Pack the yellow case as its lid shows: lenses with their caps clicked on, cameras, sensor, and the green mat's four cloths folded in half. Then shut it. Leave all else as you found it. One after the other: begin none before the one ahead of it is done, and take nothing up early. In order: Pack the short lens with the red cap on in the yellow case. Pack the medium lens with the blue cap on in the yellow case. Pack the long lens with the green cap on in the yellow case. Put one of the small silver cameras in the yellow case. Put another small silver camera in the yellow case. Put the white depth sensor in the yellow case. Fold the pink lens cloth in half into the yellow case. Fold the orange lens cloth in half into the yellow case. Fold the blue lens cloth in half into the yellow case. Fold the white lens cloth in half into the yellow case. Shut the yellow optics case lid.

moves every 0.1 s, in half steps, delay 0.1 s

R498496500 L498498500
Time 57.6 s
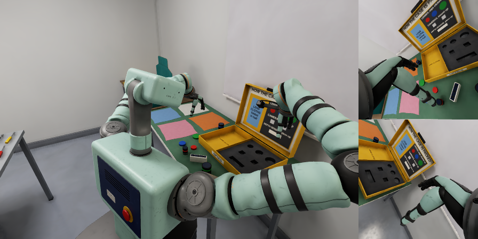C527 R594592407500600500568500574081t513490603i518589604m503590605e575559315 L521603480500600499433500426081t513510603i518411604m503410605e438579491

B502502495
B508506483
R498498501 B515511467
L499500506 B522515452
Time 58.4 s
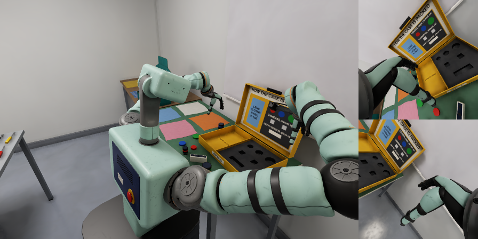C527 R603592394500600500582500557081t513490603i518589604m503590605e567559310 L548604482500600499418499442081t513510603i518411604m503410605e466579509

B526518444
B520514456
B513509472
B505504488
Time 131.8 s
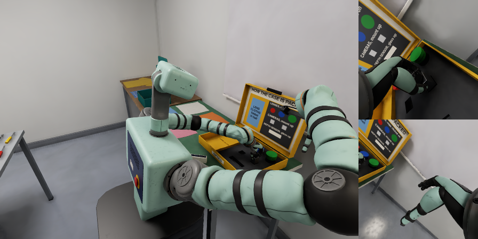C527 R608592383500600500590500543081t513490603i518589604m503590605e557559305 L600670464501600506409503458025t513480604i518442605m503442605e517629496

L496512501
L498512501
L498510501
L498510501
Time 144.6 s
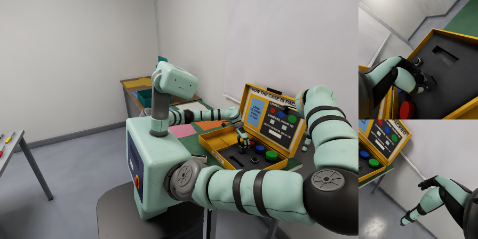C527 R608592383500600500590500543081t513490603i518589604m503590605e557559305 L588667488504600494454507589025t512480604i518443605m503442605e505626511

L501500496
L499502498
L498504500
L496506501
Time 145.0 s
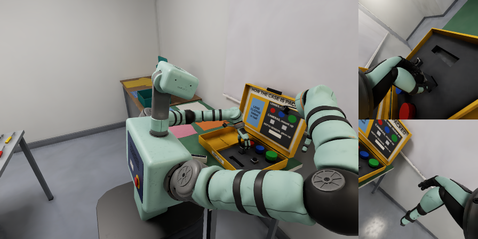C527 R608592383500600500590500543081t513490603i518589604m503590605e557559305 L589668487503600496456505590025t512480604i518443605m503442605e507625510

L496510499
L498512500
L498512500
L498510500
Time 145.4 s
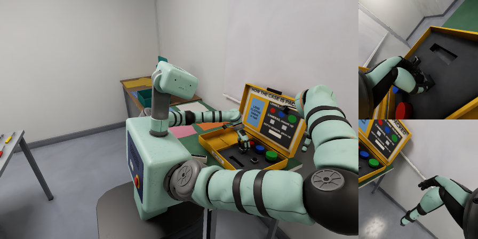C527 R608592383500600500590500543081t513490603i518589604m503590605e557559305 L589672487503600495456505589025t512480604i518443605m503442605e507627509

L498508500
L496508499
L496506499
L498504501
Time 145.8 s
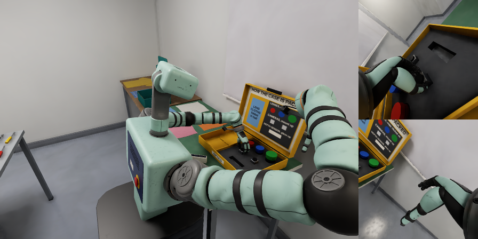C527 R608592383500600500590500543081t513490603i518589604m503590605e557559305 L589674487503600495456505589025t512480604i518443605m503442605e507628508

hold
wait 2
Lt500492499i500505499m500503499
Lt499500500i500501500m500501500
Lt500501500i500499500m500499500
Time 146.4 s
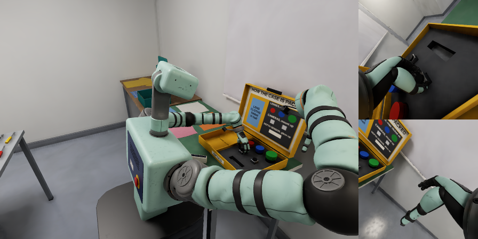C527 R608592383500600500590500543081t513490603i518589604m503590605e557559305 L589675487503600495456505589025t512480604i518442605m503442605e507629508

L496498499t500501500i500498500m500498500
Lt500501500i500497500m500497500
Lt500502500i500497500m500497500
L498496500t501508500i500492500m500492500
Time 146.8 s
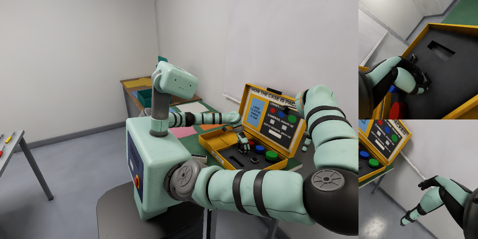C527 R608592383500600500590500543081t513490603i518589604m503590605e557559305 L589675487503600496456505589031t512483605i518440605m503439606e507629508

Lt501508500i500491500m500491500
hold
hold
Lt500501500
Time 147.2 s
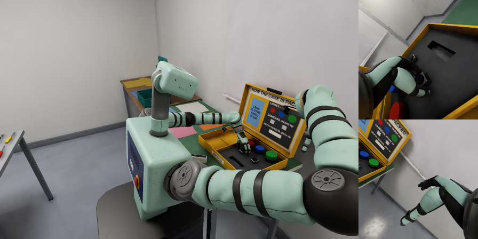C527 R608592383500600500590500543081t513490603i518589604m503590605e557559305 L589675487503600496456505589047t513490605i518431605m503430606e507629508

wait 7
L498490500
L496480499
L496464499
L496448501
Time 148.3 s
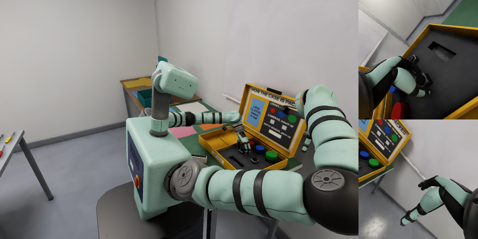C527 R608592383500600500590500543081t513490603i518589604m503590605e557559305 L589672487503600496456505589048t513491605i518430605m503430606e507627509

L490438500500504500500
L476436496500508500500
L450454494500514500500
L425478494500522500500
